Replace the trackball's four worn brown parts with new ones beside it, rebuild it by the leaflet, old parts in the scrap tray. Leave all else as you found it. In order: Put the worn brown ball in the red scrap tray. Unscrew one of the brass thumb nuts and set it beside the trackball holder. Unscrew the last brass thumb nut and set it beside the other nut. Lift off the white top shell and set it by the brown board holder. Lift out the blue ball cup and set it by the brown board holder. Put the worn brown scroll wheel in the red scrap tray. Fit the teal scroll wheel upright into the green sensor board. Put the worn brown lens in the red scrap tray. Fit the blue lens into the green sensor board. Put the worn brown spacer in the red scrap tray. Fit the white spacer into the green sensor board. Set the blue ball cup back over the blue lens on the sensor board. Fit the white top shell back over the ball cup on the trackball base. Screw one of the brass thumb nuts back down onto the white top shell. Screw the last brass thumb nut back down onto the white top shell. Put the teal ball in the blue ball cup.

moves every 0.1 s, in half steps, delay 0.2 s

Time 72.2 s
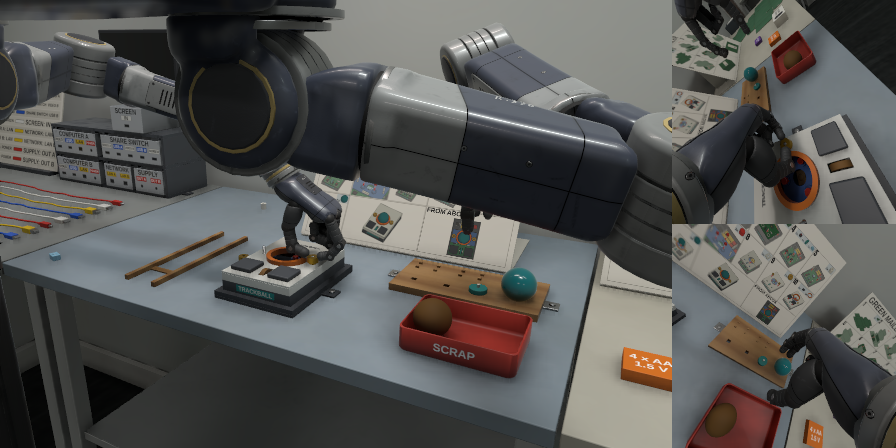C518 R549556432500600500547500588063t515508624i524585625m507586626r490540566l479540559e555522334 L492582454499600500402499522005t518468606i518439608m506455564r490457556l478458551e396505483

L494502498502434501500e501580498
L494502498502428501500
L494502498502412501500
L495502496502398501500e582542485
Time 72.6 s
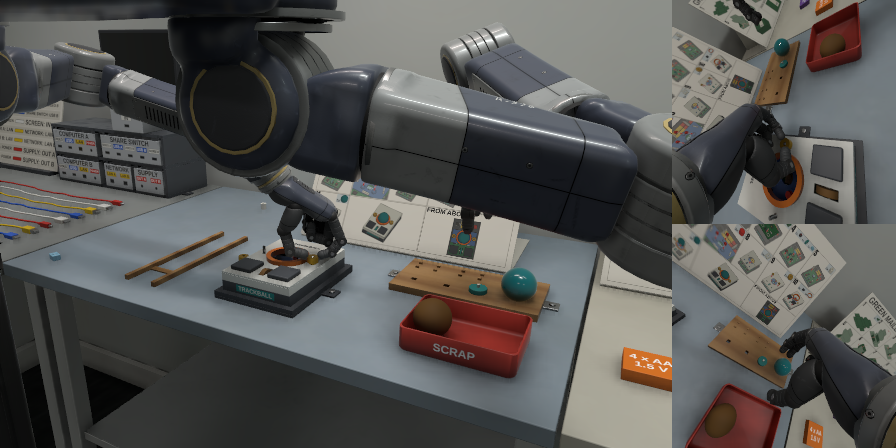C518 R549556432500600500547500588063t515508624i524585625m507586626r490540566l479540559e555522334 L491582454500600499402499482005t518467606i518439608m506455563r490457556l478458551e396514483

L497502497502392501500
L497502497501396502500t501495498i501506497e603532468
L497502497501414502500t500498499i500502499
L497502497501444502500t500501500i500499500
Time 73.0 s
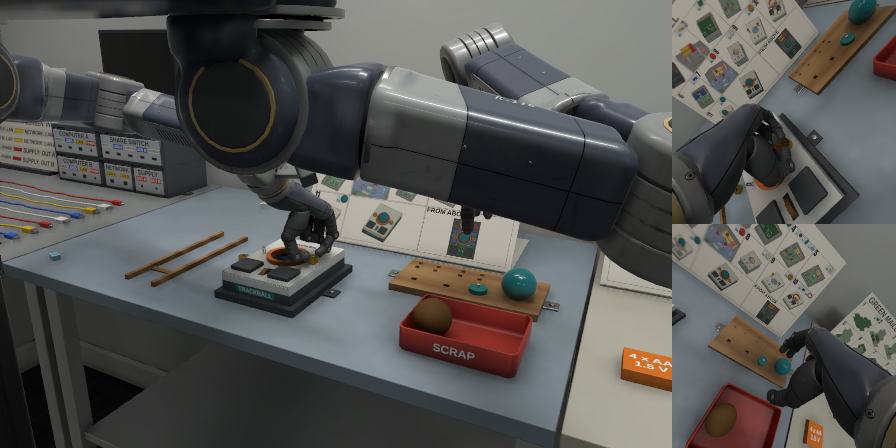C518 R549556432500600500547500588063t515508624i524585625m507586626r490540566l479540559e555522334 L491582454501600499438500421005t518467606i518439608m506455563r490457556l478458551e410525480

L496500499501492502500t500503500i500498500
L498498501501540502500t501505502i500496500e470482516
L497498503502578501500t500503500
L498496501500600500500m500501503r500501502l500500501e404464534
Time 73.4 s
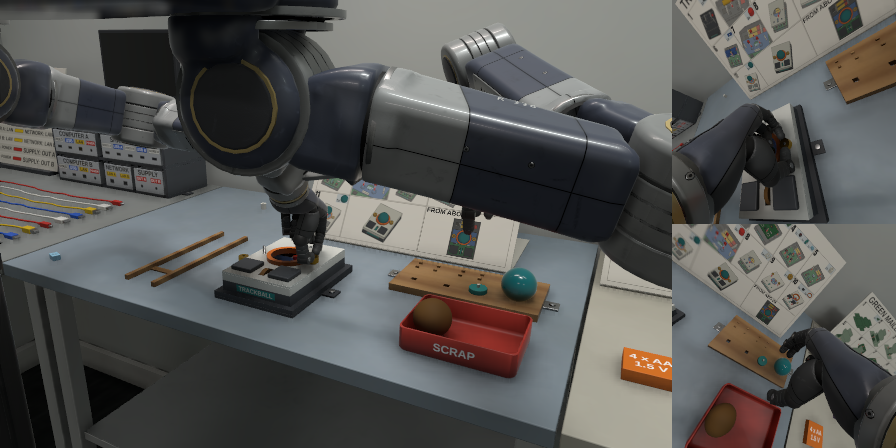C518 R549556432500600500547500588063t515508624i524585625m507586626r490540566l479540559e555522334 L491582454500600499473500404007t517468606i518438608m506455563r490457556l478458551e421528476

L498496499500608500500m500501506r500500504l500500503
L500496500500606500500i499499500m500502507r500501504l501501503e413460518
L500496500499592498500m500501507r500503504l501502505e438448511
L500496500499576498500r500503504l501501503e465444506
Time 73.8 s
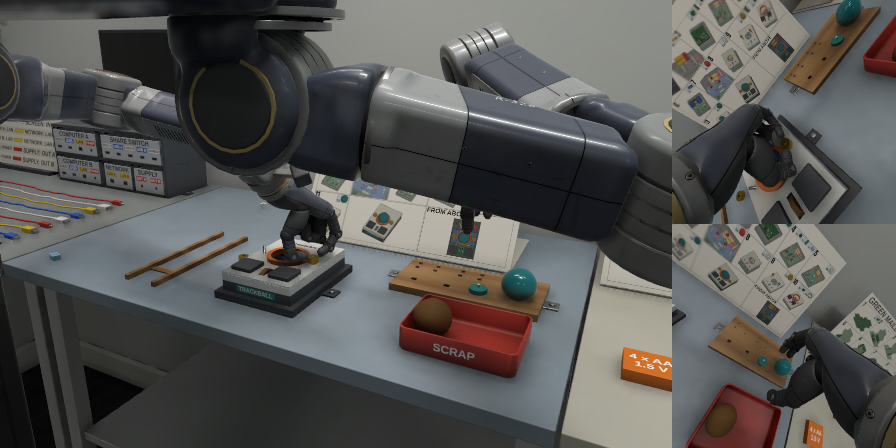C518 R549556432500600500547500588063t515508624i524585625m507586626r490540566l479540559e555522334 L491582454499600500413499450011t517471606i518435608m506456568r490458559l478459553e400519483

L500498500498568499500m500500503r500502504l500500503
L502498501498566499500r500500502l500500502
L501496502499562498500r500500502
L502496501501562498500
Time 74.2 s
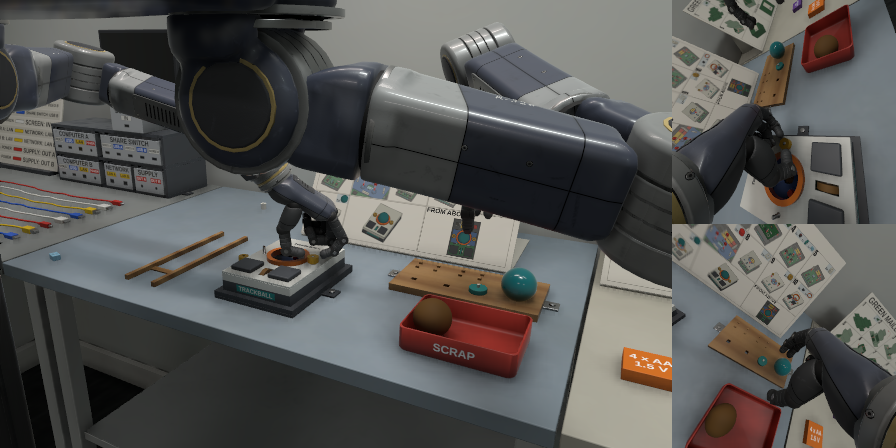C518 R549556432500600500547500588063t515508624i524585625m507586626r490540566l479540559e555522334 L491582454498600500400498505011t517471606i517434608m506457573r490461564l478460557e395510484

L501498498501566498500r500500502l500500501e504578493
L501498496499576498500r500499501e522608484
L499500498498588499500l501501501
L497502497500598500500
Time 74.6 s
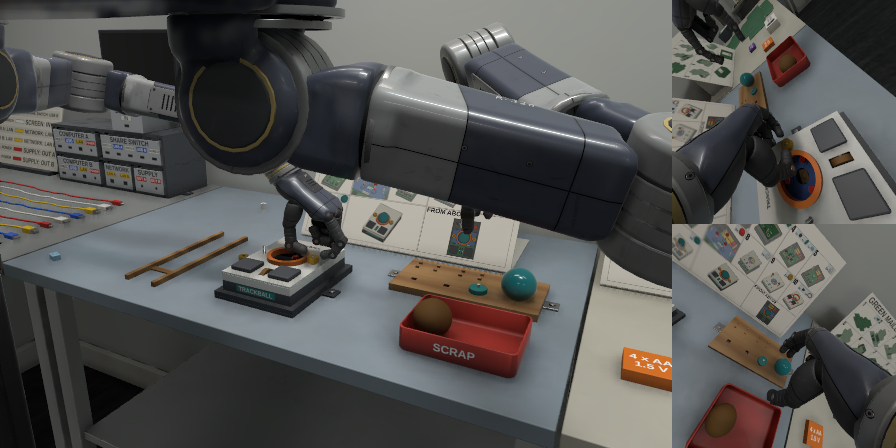C518 R549556432500600500547500588063t515508624i524585625m507586626r490540566l479540559e555522334 L492581454500600500414500551011t517471606i517434608m506457574r490461565l478460559e396525482

L499500496502606501500
L499500496502612501500e613484478
L499500496500612500500t500499501i500502500e617466471
L497502495500612500500t500495501i501505500e612462461
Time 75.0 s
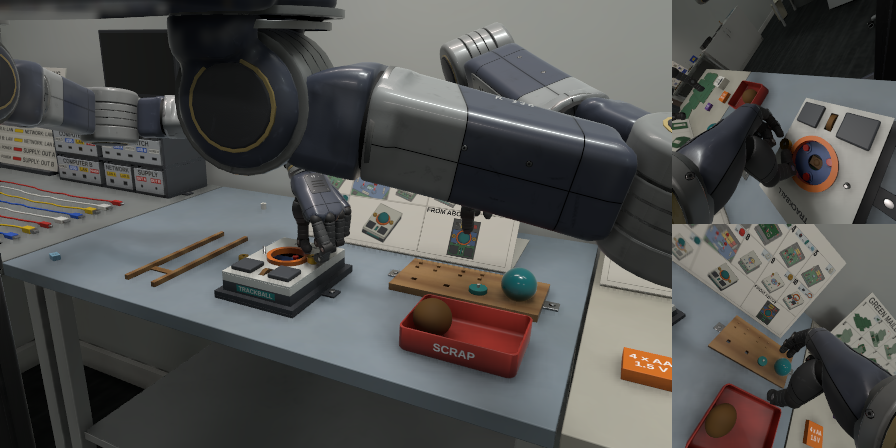C518 R549556432500600500547500588063t515508624i524585625m507586626r490540566l479540559e555522334 L492581453500600500472500596011t517471606i517434608m506457574r490460566l479461559e415527478

L497500497502610499500i501505500
L496500499502594499500i501505500
L497502497502572501500t500502499i500501499e557484463
L496502499504528501500t500499498i500502498
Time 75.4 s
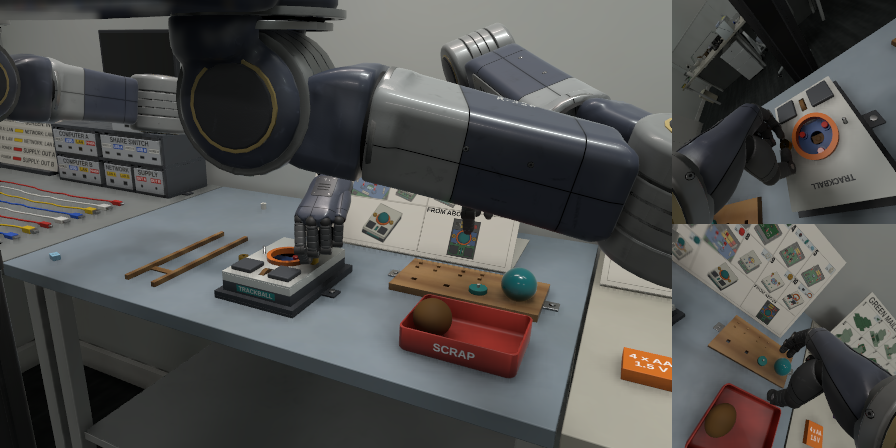C518 R549556432500600500547500588063t515508624i524585625m507586626r490540566l479540559e555522334 L492582453500600499551501586006t518469607i518438608m506457574r490460566l479461559e435522469

L498502499504478501500t500495497i501505497m500500497r500500497l500500498
L497500503502436501500t500497499i501503499e456510528
L497500503502406501500t500498499i500502500m500500497l500500497
L497502503502392501500t501497498i500502499m500500497r500500497e403522546
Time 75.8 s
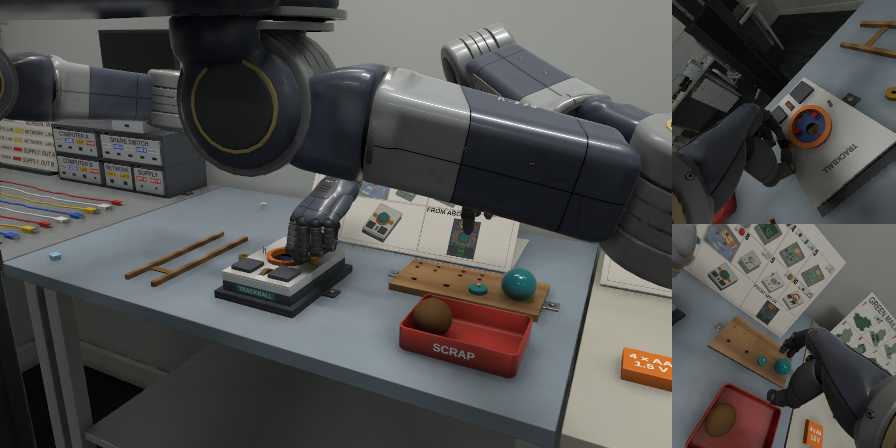C518 R549556432500600500547500588063t515508624i524585625m507586626r490540566l479540559e555522334 L492582453500600499561501579006t518469606i518440607m506457573r490460565l479461559e437521468

L497502503502388501500t501495498i500505499m500500497l501499498
L497502503502386501500t501495498i501506498m500500497r500500497l501499498e388518533
L497502503501386498500t501495498m500500497r499499498l500499498
L495502503501396498500t501494497i501507497m500499498r499499498e403500517
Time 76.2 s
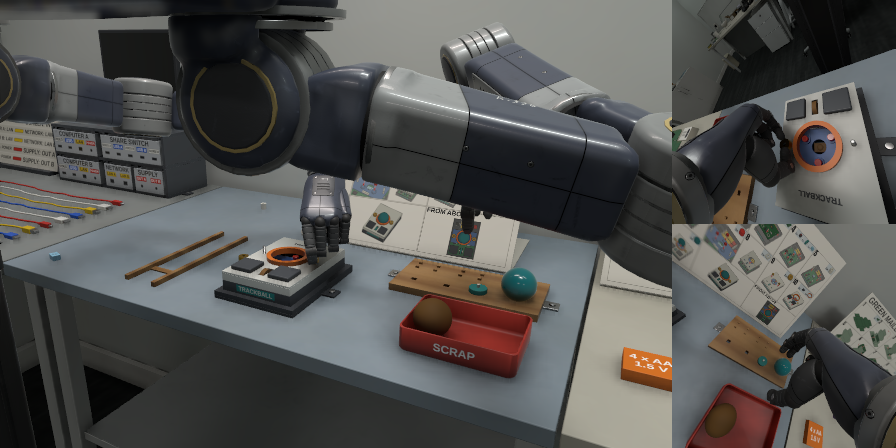C518 R549556432500600500547500588063t515508624i524585625m507586626r490540566l479540559e555522334 L492582453499600500481500598005t517468606i518440607m506457568r491460561l479461556e412526479

L495502503501406498500t501493497i501508497m500499498r500499498l500499498e427474514
L495502503502412501500
L495502503502420501500t501492496m500499498r500499498l500499498e468448509
L494502500501430498500e477460506
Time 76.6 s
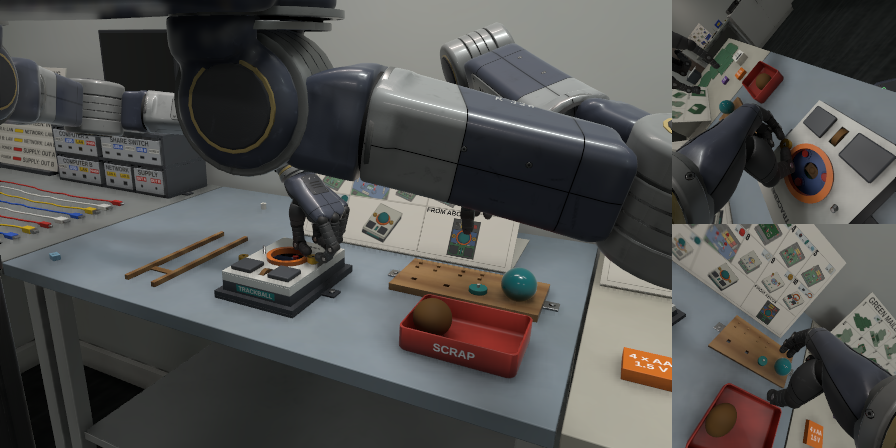C518 R549556432500600500547500588063t515508624i524585625m507586626r490540566l479540559e555522334 L492582454499600500424500565005t517468606i518440607m506456566r490459559l479460554e398524482

L494502500501432498500e489488501
L494504500500432500500m500500499r500499499l500500499
L494504500500432500500
L494504498502430501500
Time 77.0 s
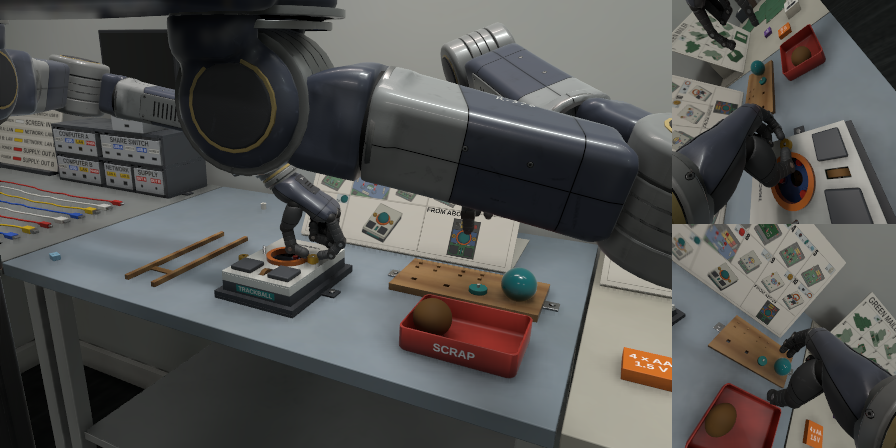C518 R549556432500600500547500588063t515508624i524585625m507586626r490540566l479540559e555522334 L492582454499600500400499509006t518468607i518440607m506455564r490458557l478459552e393517483

L494504498502420501500
L494504498502406501500
L494502498502396501500e587542480
L495502496502390501500e605534471
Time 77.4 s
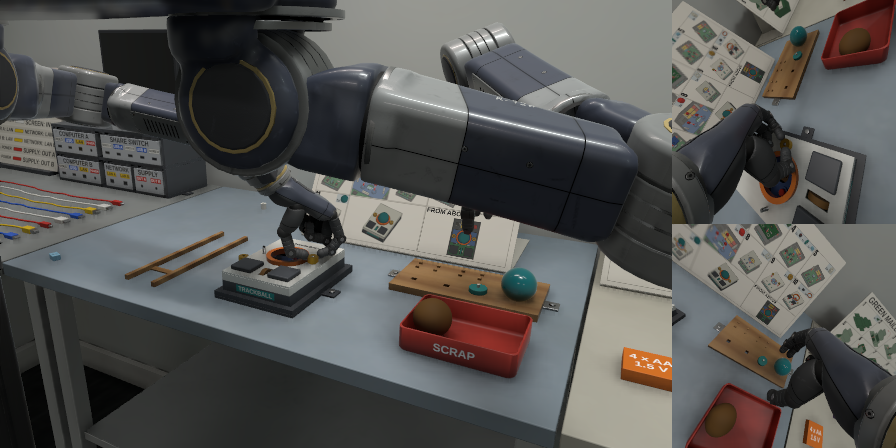C518 R549556432500600500547500588063t515508624i524585625m507586626r490540566l479540559e555522334 L491582454499600500408499462005t518468607i518440607m506455563r490457557l478459551e398522482

L495502496502400501500t501496498i501504498
L497502497502422501500t500500499i500501500
Lt500502500i500499500e536508484
L496500499502514501500t500503500i499497500
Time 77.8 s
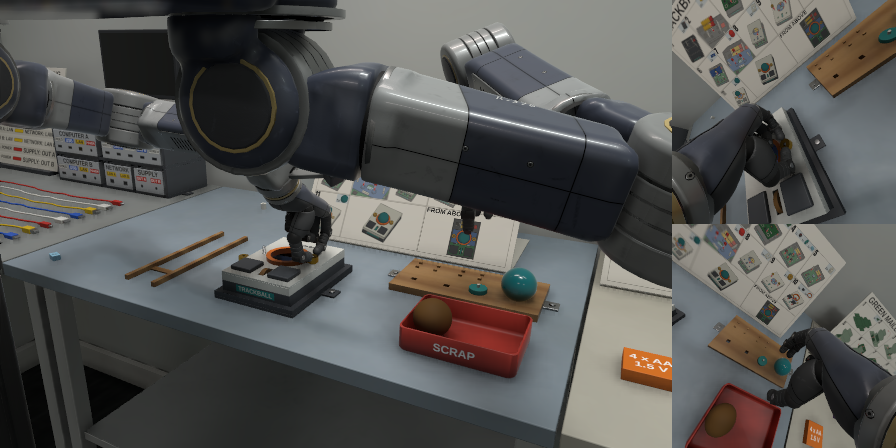C518 R549556432500600500547500588063t515508624i524585625m507586626r490540566l479540559e555522334 L491582454500600500467499406005t518468607i518440607m506455563r490457557l478459551e420532475

L498498501500558500500t500504501i499496500
L499496502500590500500t500502500e416468535
L500496500501606498500t500501500i500498500m500501502r500501502l500501501
L500496500501608498500m500501506l500501503e401462524
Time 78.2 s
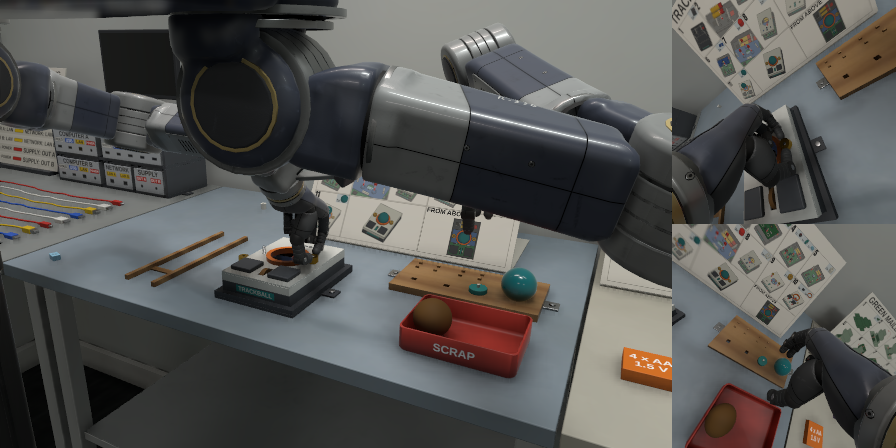C518 R549556432500600500547500588063t515508624i524585625m507586626r490540566l479540559e555522334 L491582454499600500457499410010t518471607i518437607m506455563r490457557l478459551e416530477

L500496500499600498500m500502507r500502506e421444518
L500496500499586498500m500501507r500500504l501501505
L500496500499574498500m500500505r500501503
L501496498498570499500r500500502l500500503
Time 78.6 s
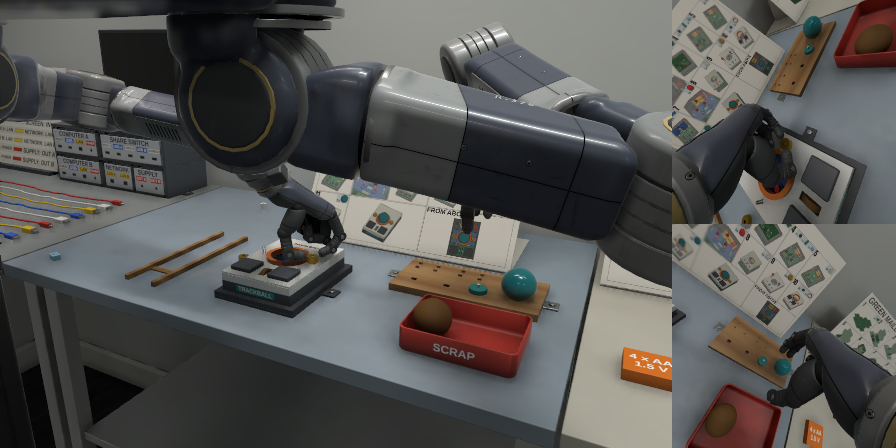C518 R549556432500600500547500588063t515508624i524585625m507586626r490540566l479540559e555522334 L491582454499600500404499472011t518472607i518435607m506457569r490459561l478460554e395518483

L500496500501568498500m500499502l500500502
L502498501501566498500r500500502l500500502
L500498500498566499500r500500502e513522498
L501498498498574499500
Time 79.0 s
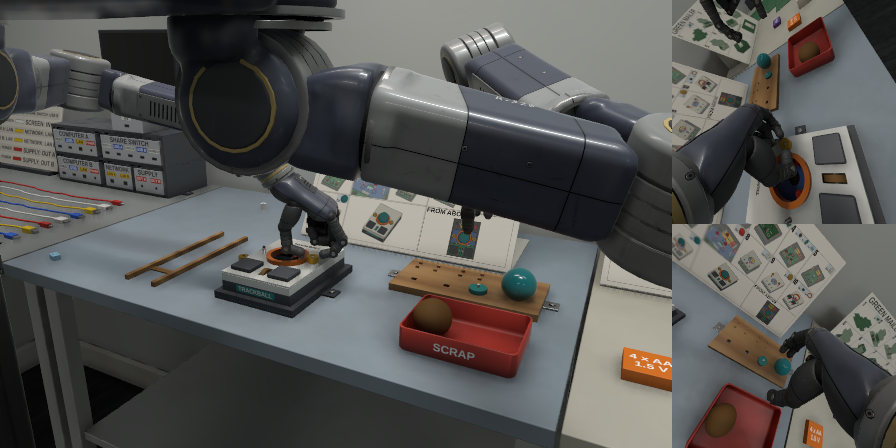C518 R549556432500600500547500588063t515508624i524585625m507586626r490540566l479540559e555522334 L491581454499600501402499518011t518472607i518435607m506457573r490459563l478460558e393515483

L501498496499584498500r500500502l501500501e542534494
L500500494501592498500
L499498496500602500500
L499500496500608500500e607504478
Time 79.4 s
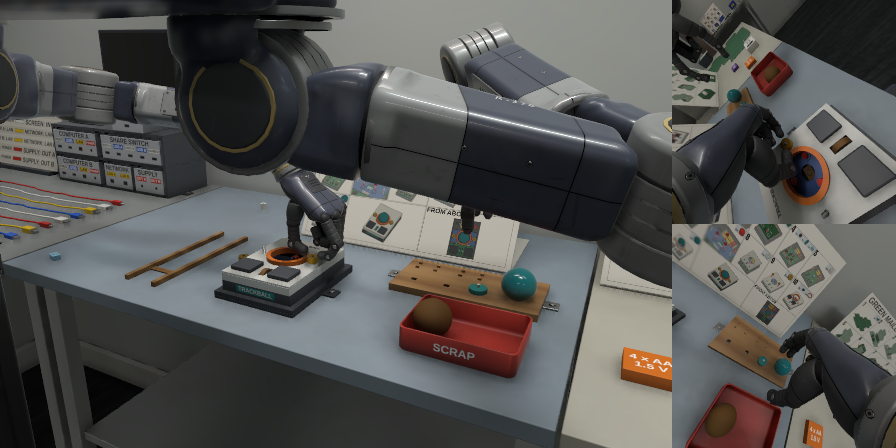C518 R549556432500600500547500588063t515508624i524585625m507586626r490540566l479540559e555522334 L492581454500600500431500573011t518472607i518435607m506456574r490459566l479461559e402522482

L499500496500612500500
L497500495500612500500e615482459
L495502496502612501500
L496502499502602499500t500495500i500504501
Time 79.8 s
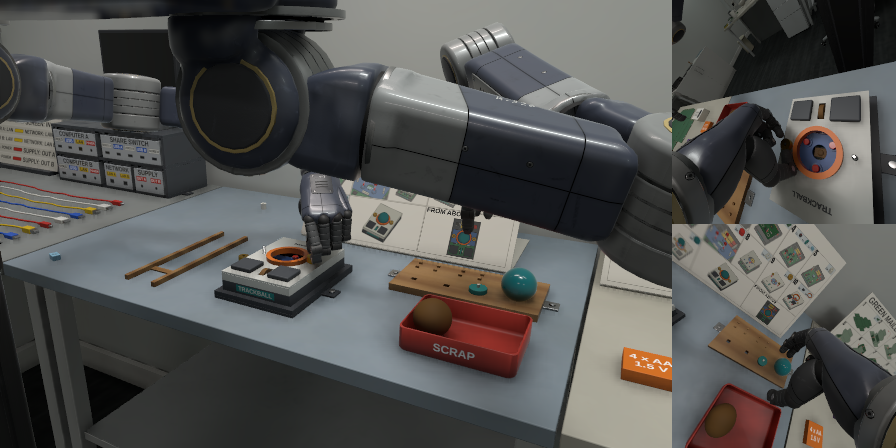C518 R549556432500600500547500588063t515508624i524585625m507586626r490540566l479540559e555522334 L492581453500600499506501600011t518472607i518435607m506456574r490459566l479461560e425522475

L496502499502582501500e567482458
L496502499502556501500i500505500
L496500499502526501500t500502500
Lt500499498i501503498r500500499l500500499
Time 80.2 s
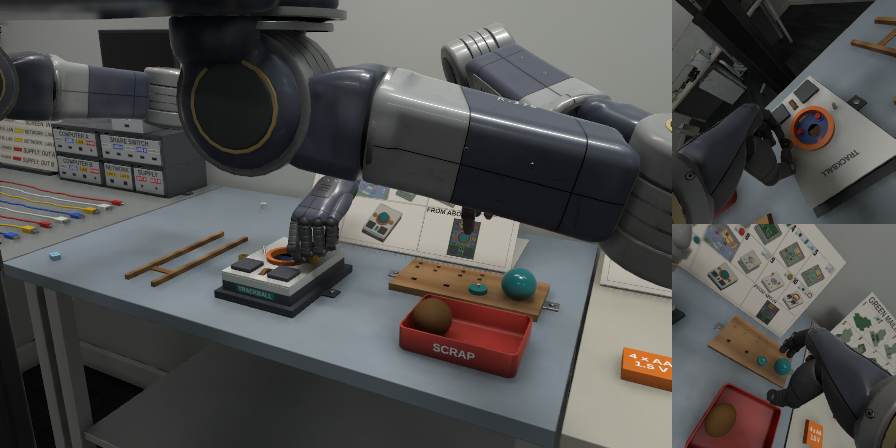C518 R549556432500600500547500588063t515508624i524585625m507586626r490540566l479540559e555522334 L492582453500600499564501577007t518469607i518438608m506456574r490459566l479461560e437519468

Lt500498498m500500498r500500497l500500498
Lt500496498i500503498m500500497l500500497
Lt500496499i500503499m500500497r500500497
Lm500500497r499500497l500500498
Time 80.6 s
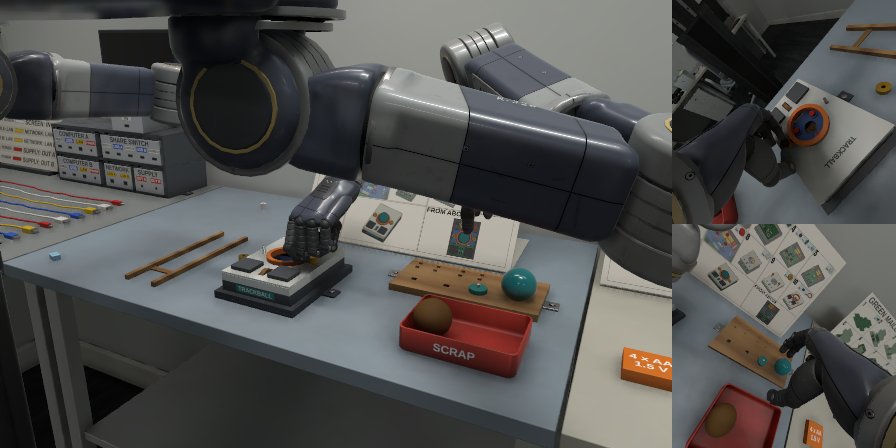C518 R549556432500600500547500588063t515508624i524585625m507586626r490540566l479540559e555522334 L491582453500600500572501569006t518469606i518440607m506456573r490459565l479461559e440519467

L498500499500482500500m500500497l500500498
L498500499500458500500i501505498m500500497r500500497l500499498
L498500501501428498500m500500497l501499498e450512535
L498500501501404498500t501496498m500500497r500499497l501499498
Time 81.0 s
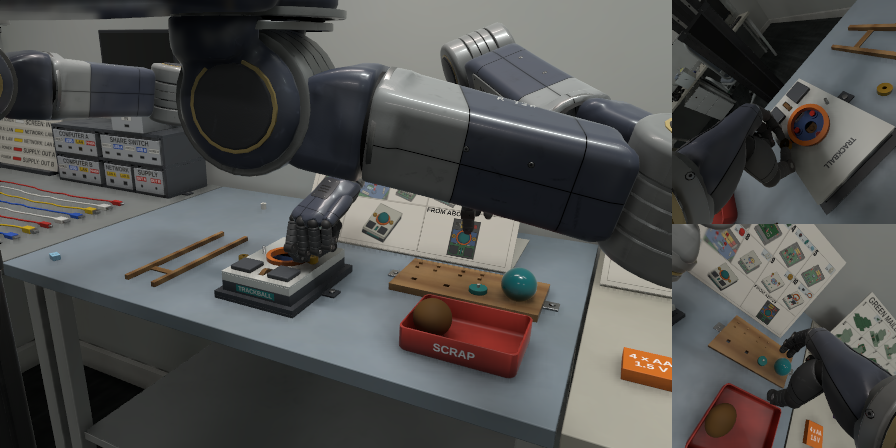C518 R549556432500600500547500588063t515508624i524585625m507586626r490540566l479540559e555522334 L492582453499600500568501573005t518468606i518439608m506456569r490459561l479460556e439519467

L498502501500392500500t501495498i501506498m500500497l500499498e405520546
L497500503500388500500i501506497m500500497r500499497l500500498
L497500503500386500500l500500498e390514534
L497502503500388500500m500499498r500499498l500499498
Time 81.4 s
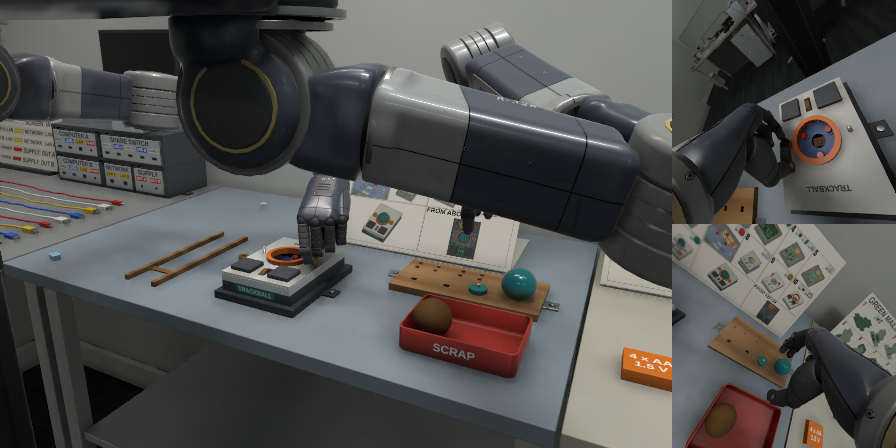C518 R549556432500600500547500588063t515508624i524585625m507586626r490540566l479540559e555522334 L492582453500600500510500599005t518468606i518439608m507456566r490459558l479459553e423522476

L495500503501396498500e405490517
L496500501501406498500e429460514
L496502501501416498500e453440511
L496502501501428498500
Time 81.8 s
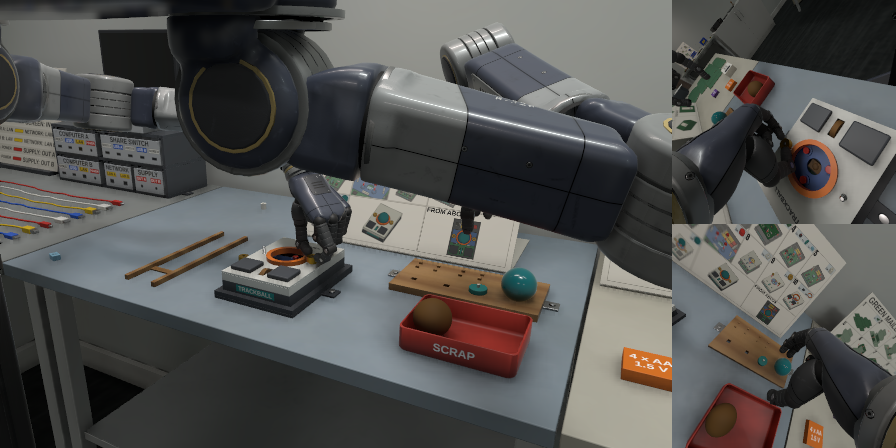C518 R549556432500600500547500588063t515508624i524585625m507586626r490540566l479540559e555522334 L492582454499600501434499575005t518468606i518439608m507455563r490458556l478458551e401523482

L496502501500438500500
L494502498500442500500e502458501
Re501500504 L494502498500440500500e498500499
L494502498500436500500e496546499
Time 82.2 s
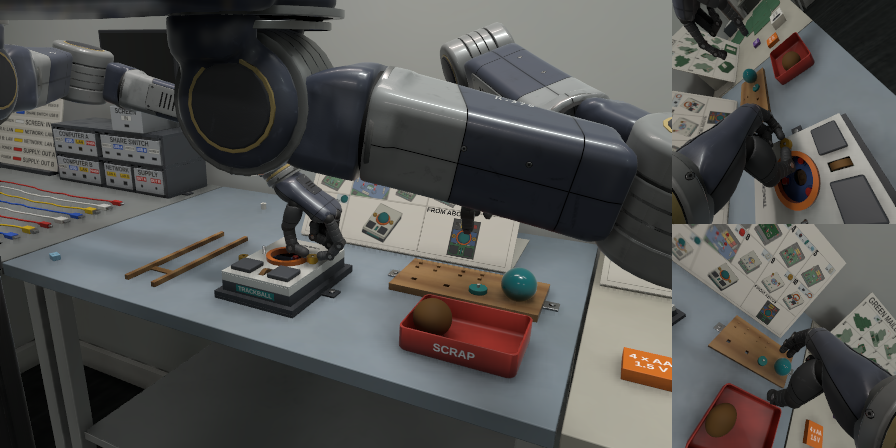C518 R549556432500600500547500588063t515508624i524585625m507586626r490540566l479540559e555522334 L492582454499600500404499529006t518468606i518439608m506455563r490458556l478458551e395510484

L494502498500432500500
L494502498500426500500e531542495
L494502498502412501500
L497502497502398501500e582544485
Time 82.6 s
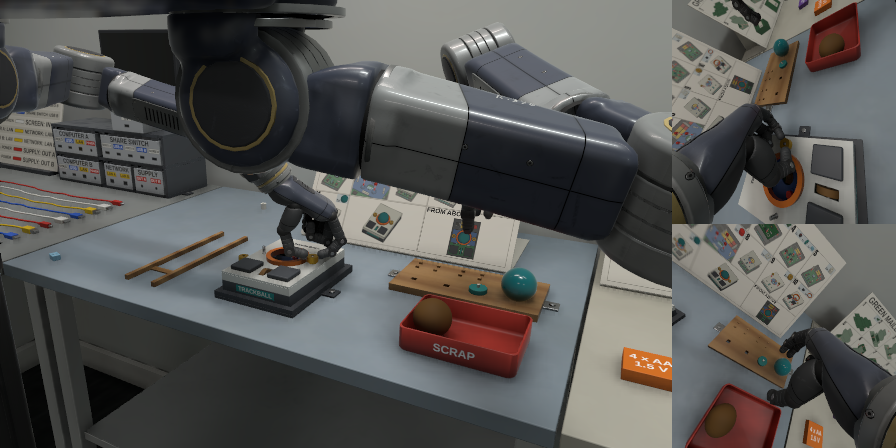C518 R549556432500600500547500588063t515508624i524585625m507586626r490540566l479540559e555522334 L491582454500600499403500476005t518468606i518439608m506455563r490458556l478458551e397516483

L497502497502390501500e601540476
L497502497502394501500t500497498i501505498r500499500e606532467
L497502497501414502500t500499500i500501500r500499500
L496502499501444502500t500501500i500499500r500501500
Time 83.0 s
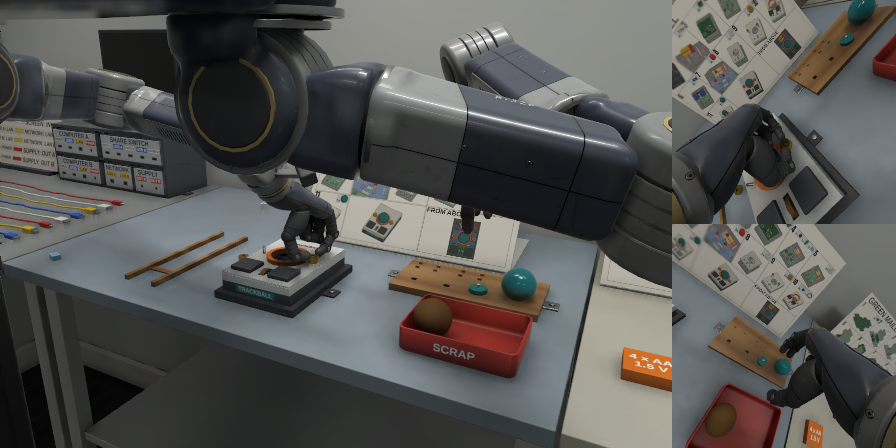C518 R549556432500600500547500588063t515508624i524585625m507586626r490540566l479540559e555522334 L491582454501600499446500416006t518468606i518439608m506455563r490458556l478458551e416524478

L496500499501492502500t501503500i500498500r500501500
L496498501499538502500t501504500i500496500e468484515
L497498503499578502500t500503500
L498496501500600500500m500501503r500501502l500501502e407462532
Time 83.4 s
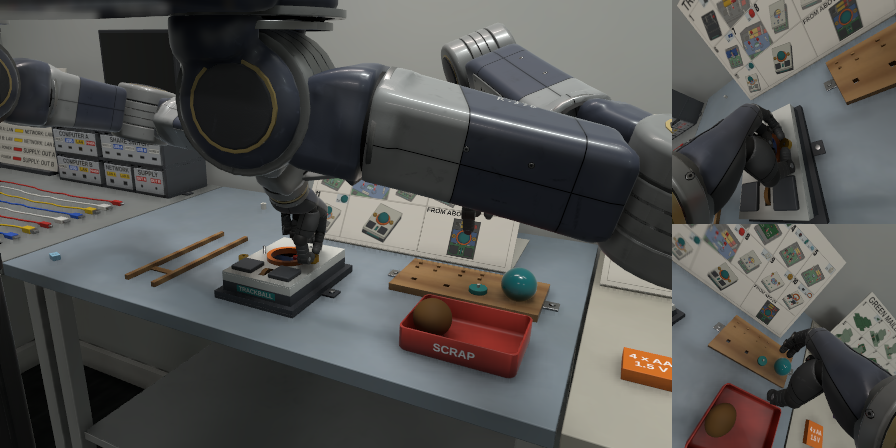C518 R549556432500600500547500588063t515508624i524585625m507586626r490540566l479540559e555522334 L491582454500600500473500404007t518469606i518438608m506455563r490458556l478458551e421527476

L498496499500608500500m500501506r500501506l500501503
L498496499500606500500r500501505l501502506e411460517
L500496500498590499500m500500506l500501504e438450511
L500496500499574498500m500500506r500500502l500500503e467448505
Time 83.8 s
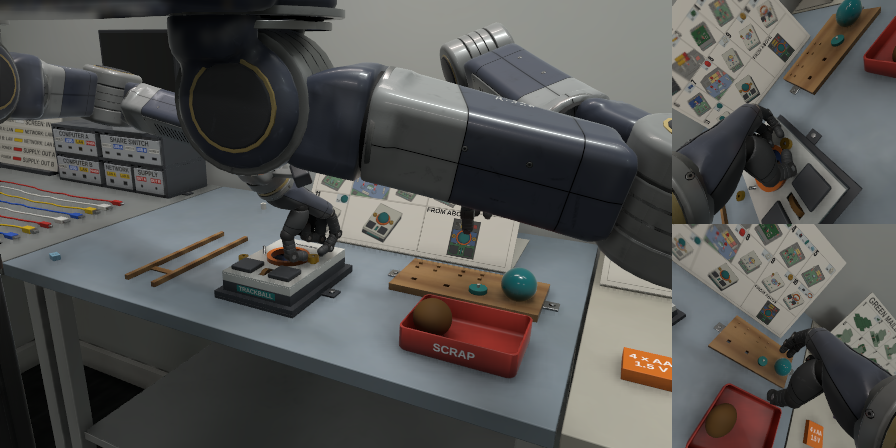C518 R549556432500600500547500588063t515508624i524585625m507586626r490540566l479540559e555522334 L491581454499600500419499442011t518472606i518435608m507456566r491459558l478459552e404520482

L500498500499568498500r500500502l500500502
L502498501498564499500
L502496501499562498500r500500502
L502496501499562498500r499500502l500500501
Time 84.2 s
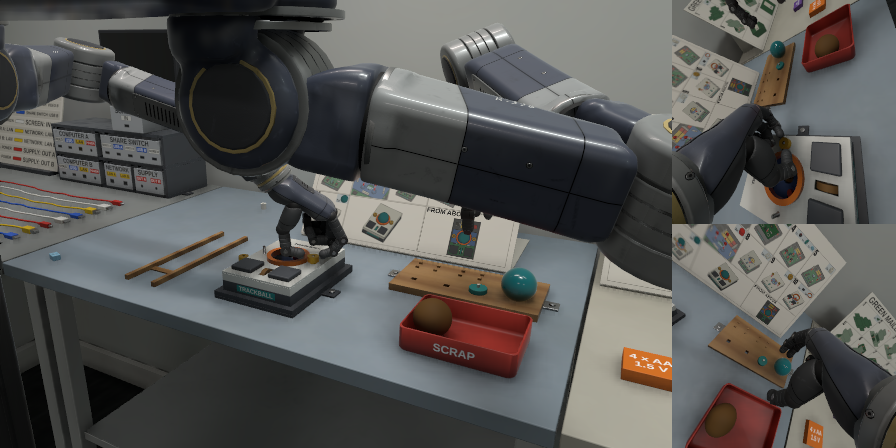C518 R549556432500600500547500588063t515508624i524585625m507586626r490540566l479540559e555522334 L491581454499600500400499505011t518472606i518435608m506456573r491459563l478460557e395509484

L500498500500564500500e504574495
L501498496500576500500r500500502e523602486
L499500496500586500500l501501501
L497500495500596500500
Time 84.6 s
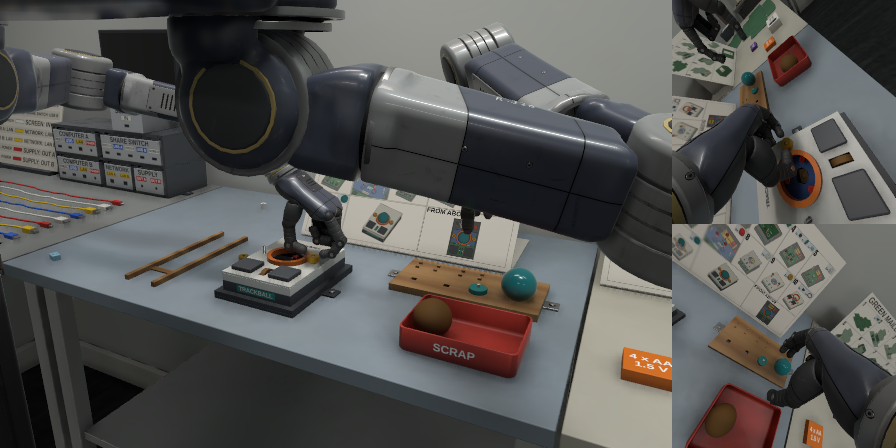C518 R549556432500600500547500588063t515508624i524585625m507586626r490540566l479540559e555522334 L492581454499600500410499544011t518472606i518435608m506456574r490460565l478460558e395517483

L499500496500606500500
L499500496500612500500e609492477
L499502496500612500500i500501500e616472470
L499502498501612498500t500495501i500505500e616464462
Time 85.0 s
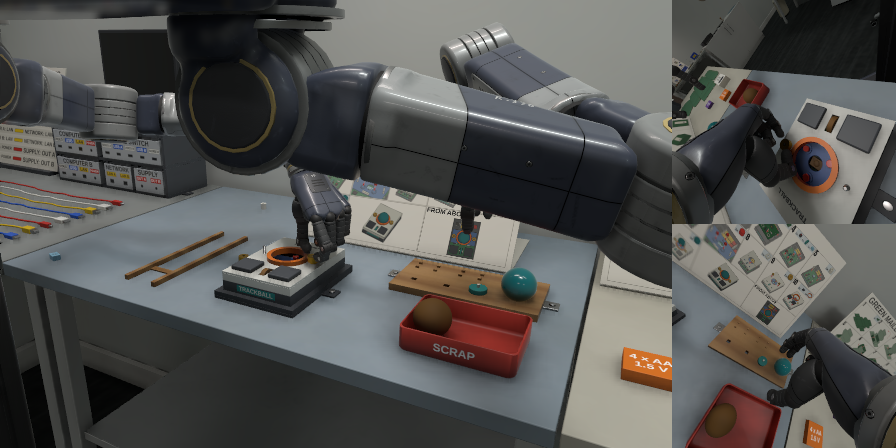C518 R549556432500600500547500588063t515508624i524585625m507586626r490540566l479540559e555522334 L492581454499600500460500592011t518472606i518435608m506456574r490460566l479461559e409528480

L497500497502612499500
L497500497502596501500t500496500i500505500
L496502499502574501500t500501499i500501499e562482462
L496502499502532501500t500499498i501502498m500500499r500500499l500500499
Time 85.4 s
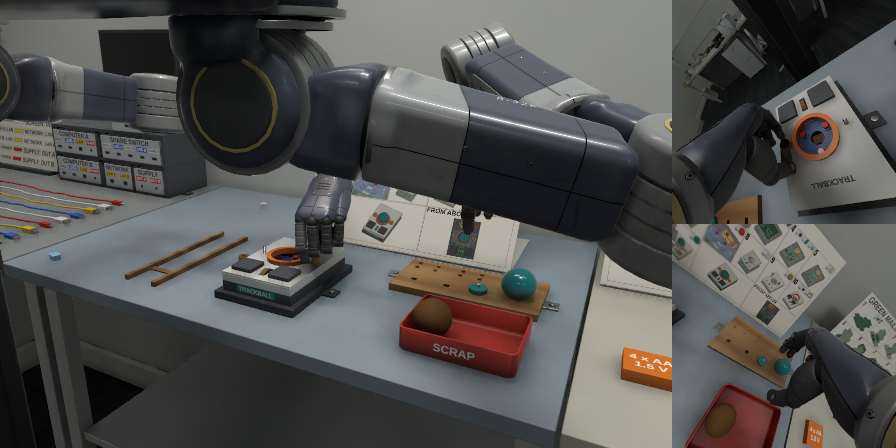C518 R549556432500600500547500588063t515508624i524585625m507586626r490540566l479540559e555522334 L492582453500600499550500587006t518469607i518439608m507456574r490460566l479461559e435521469

L498502499504482501500t500496498i501504498m500500497r500500497l500500497
L497502503504438501500t500497499i501502499
L497500503502408501500t500497499i500503499m500500497r500500497e425518542
L497502503500394500500t500496499i500504499m500500497r500500497l501499498
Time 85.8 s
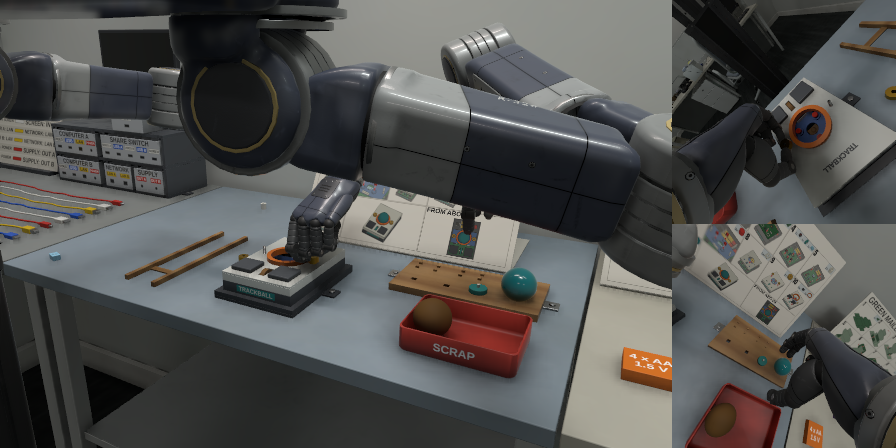C518 R549556432500600500547500588063t515508624i524585625m507586626r490540566l479540559e555522334 L492582452500600499562501578006t518469606i519440607m507456573r490460565l479461558e437521468

L497502503500388500500t501496498i500505498m500500497l501499498e391522542
L497502503502386499500t501496498i501506498m500500497r500500497l500499498
L497502503502388499500t501495498m500500497r500500497l500500498e390510525
L495502503500394500500
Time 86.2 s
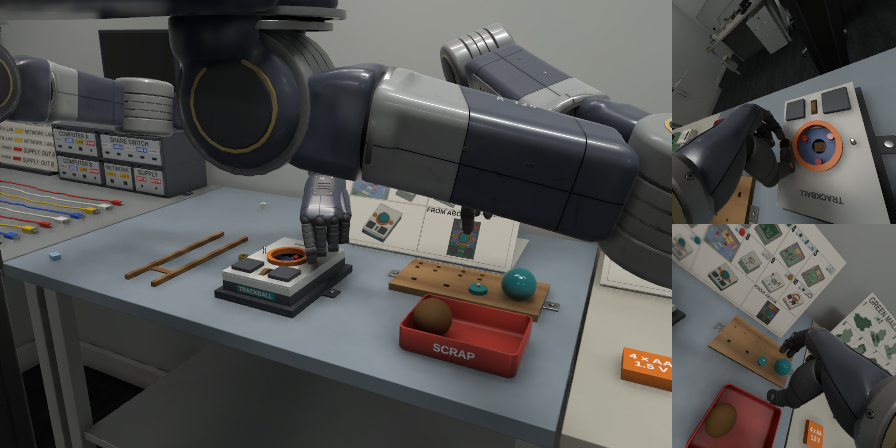C518 R549556432500600500547500588063t515508624i524585625m507586626r490540566l479540559e555522334 L492582453499600500493500600005t517468606i518439607m507456569r491460561l479460555e419525477

L495500503500404500500m500500497r499499498l500499498e423476514
L495502503501412498500e444454512
L495502503501420498500
L494502500500428500500m500499498r500499498l500499498
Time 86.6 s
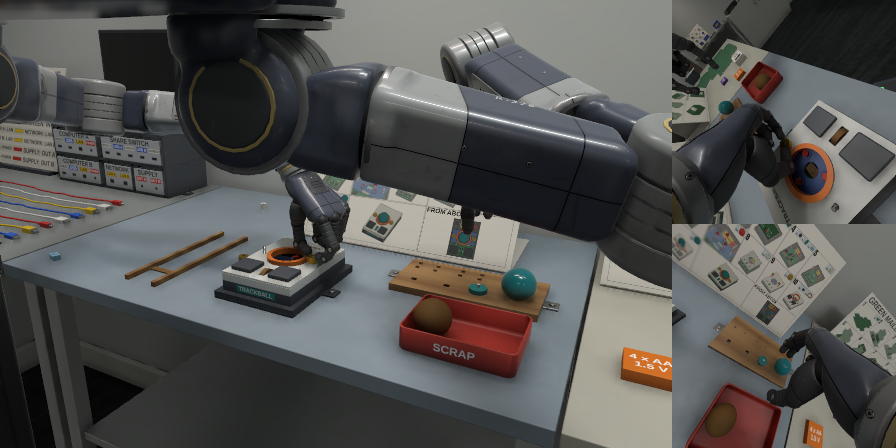C518 R549556432500600500547500588063t515508624i524585625m507586626r490540566l479540559e555522334 L492582454499600500425499566005t517468606i518439607m507456565r490460558l479460553e399524482

L494502500500432500500e491484502
L494504500500432500500
L494504498502432499500r500498499
L494504498502432501500
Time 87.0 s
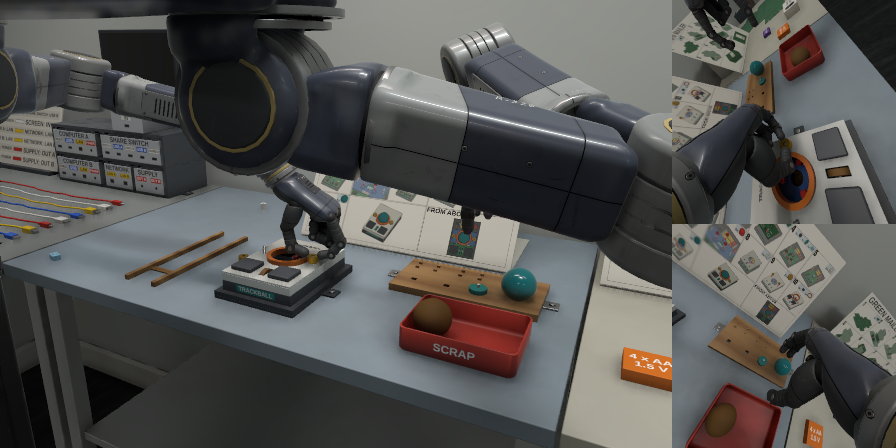C518 R549556432500600500547500588063t515508624i524585625m507586626r490540566l479540559e555522334 L492582454499600500401499516005t517468606i518439607m507455563r490458556l478458551e393515483

L494504498500422500500
L494502498502406501500
L494502498502396501500e587538482
L494502498502390501500
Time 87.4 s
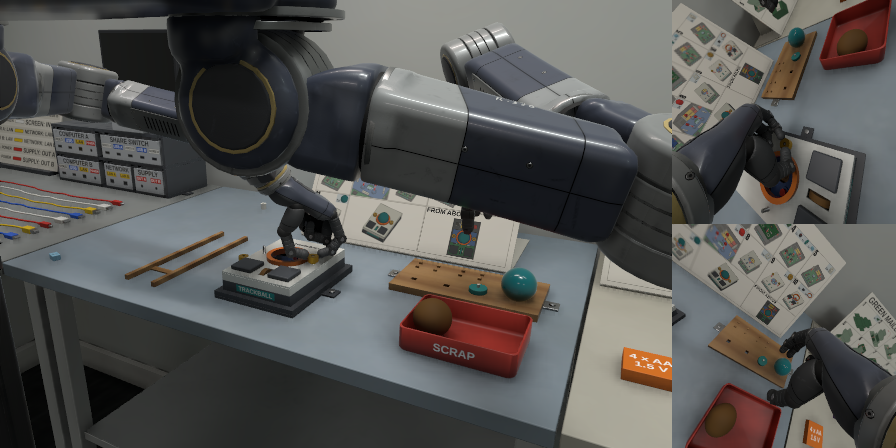C518 R549556432500600500547500588063t515508624i524585625m507586626r490540566l479540559e555522334 L491582454499600499407499464005t518468606i518439607m507455562r490457556l478458551e397520483

L495502496502398501500t500497499i500503499e598536465
L495502496502420501500t500499500i500501500
L497502497502458501500t500501500i500499500
L496500499502508501500t500503500i500497500e497492503
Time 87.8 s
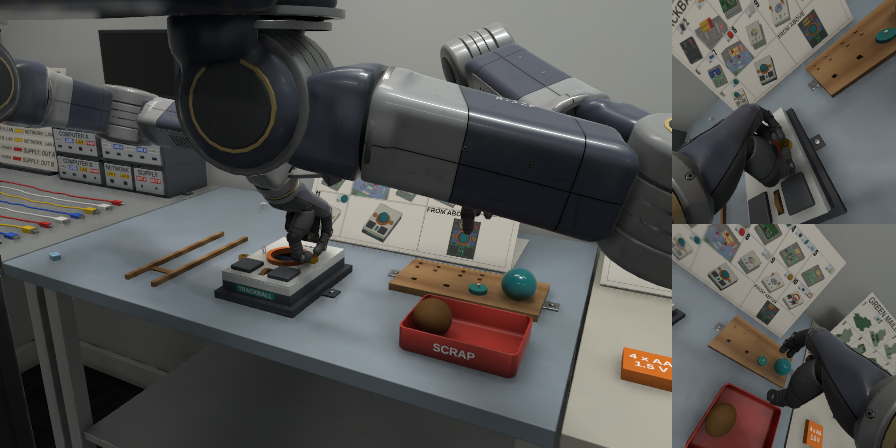C518 R549556432500600500547500588063t515508624i524585625m507586626r490540566l479540559e555522334 L491581454500600499459499409005t518468606i518439607m507455562r490457556l478458551e417529477

L498500501500554500500t500504500i500496500e453478524
L499498502500586500500
L499496502501604498500m500501504r500502504l500502503e398468532
L500494500501610498500m500501506l500501503
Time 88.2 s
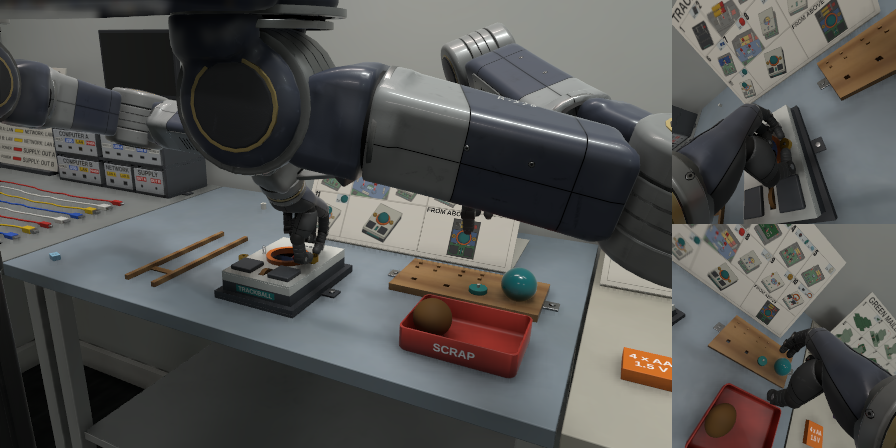C518 R549556432500600500547500588063t515508624i524585625m507586626r490540566l479540559e555522334 L491582454499600499451499413010t517471606i518436608m507455562r490457556l478458551e412527479

L501494498501602498500i499499500r500502507l501502506e421446518
L501496498499588498500m500500506r500500504l501501503e448438512
L500496500498576499500m500500506r500500504
L500496500499570498500l500500502
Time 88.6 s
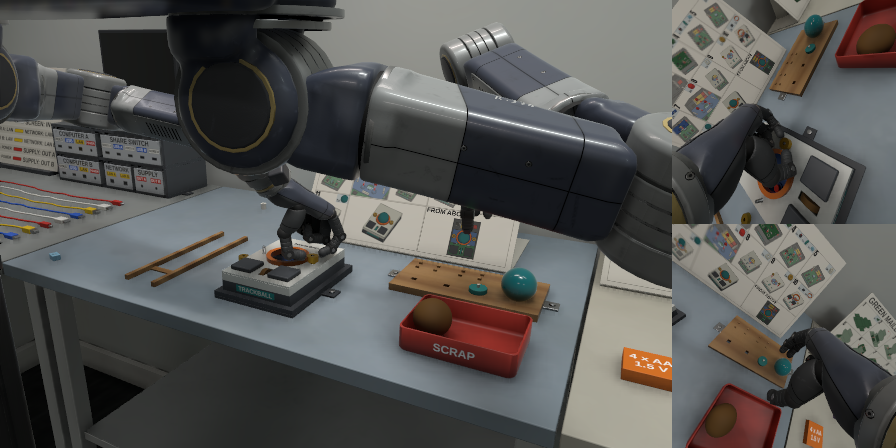C518 R549556432500600500547500588063t515508624i524585625m507586626r490540566l479540559e555522334 L491581454499600500407499463011t517472606i518435608m507456568r490459560l478460554e398520483

L500496500499568498500r500500502l500500503
L502496501499566498500r500500502l500500502
L502498501499566498500l500500502e507530498
L501500498501572498500r500501501
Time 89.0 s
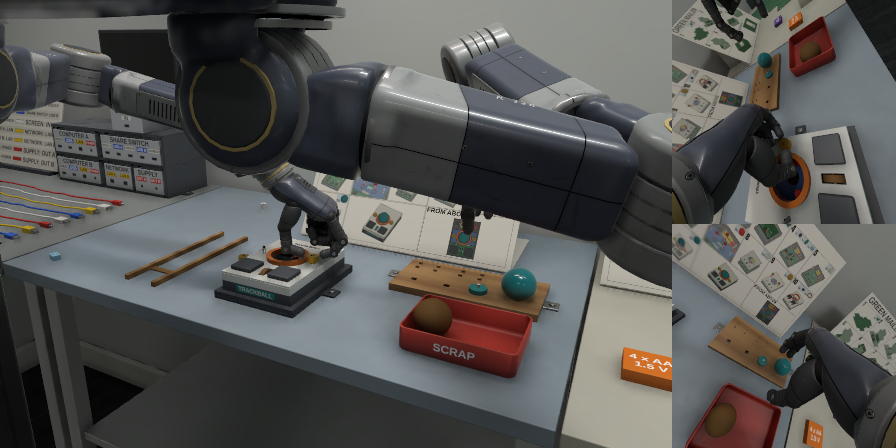C518 R549556432500600500547500588063t515508624i524585625m507586626r490540566l479540559e555522334 L491581454499600500403499522011t517472606i517434608m507456573r490459564l479460558e394514483

L499498496500582500500r500501501e542540494
L499498496500592500500
L499498496500602500500e584520486
L499500496500608500500
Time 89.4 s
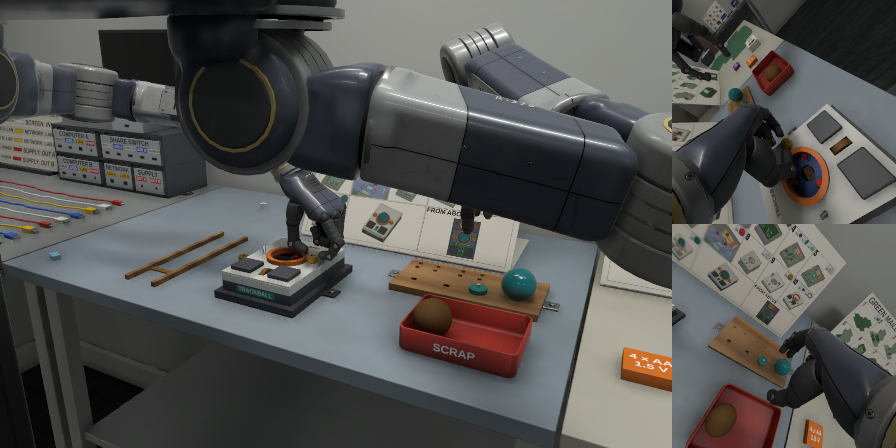C518 R549556432500600500547500588063t515508624i524585625m507586626r490540566l479540559e555522334 L492581454499600500424499565012t517472606i517434608m507456574r490460566l478460559e398520483

L499502496500610500500e614494469
L497502495500612500500
L495502496502612501500e612476452
L495502496502604501500t500495500i501505500
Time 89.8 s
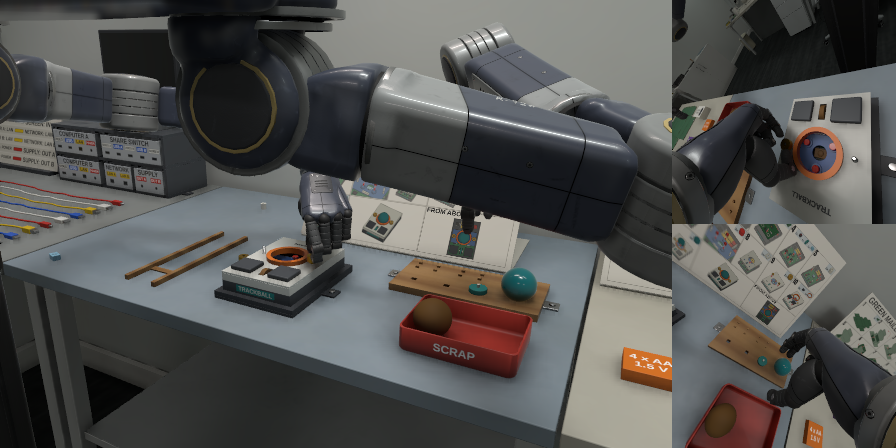C518 R549556432500600500547500588063t515508624i524585625m507586626r490540566l479540559e555522334 L492581453500600500503500600012t517472606i517434608m507456574r490460566l478460559e424522476

L496500499502584501500
L496502499502558501500
L496502501502530501500t500502500i500505500
Lt500500499i500501499
